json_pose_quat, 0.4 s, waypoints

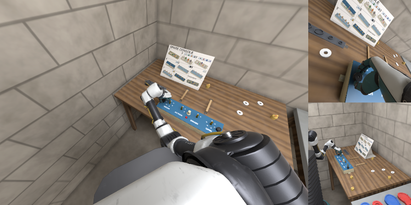R 490 -316 71, 0 1 -100, 27 -96 -1, 22, tips 14 28 124, 23 66 125, 6 65 124, -10 41 57, -22 41 52. Base. Head -25 52. Camera 60 -34 704, 55 -26 -79, -42 -91 0
{"arm": {"position": [0.490, -0.316, 0.071], "rotation": [0.003, -0.991, -0.136, 0.000], "gripper": 0.022, "thumb": [0.014, 0.028, 0.124], "index": [0.023, 0.066, 0.125], "middle": [0.006, 0.065, 0.124], "ring": [-0.010, 0.041, 0.057], "little": [-0.022, 0.041, 0.052]}, "base": [0.000, 0.000, 0.000], "head": [-0.438, 0.909]}

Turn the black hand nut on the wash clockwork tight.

{"arm": {"position": [0.492, -0.316, 0.072], "rotation": [-0.002, -0.970, 0.243, 0.002], "gripper": 0.007, "thumb": [0.018, 0.044, 0.119], "index": [0.022, 0.059, 0.123], "middle": [0.006, 0.058, 0.122], "ring": [-0.011, 0.042, 0.056], "little": [-0.022, 0.042, 0.051]}, "head": [-0.435, 0.908]}
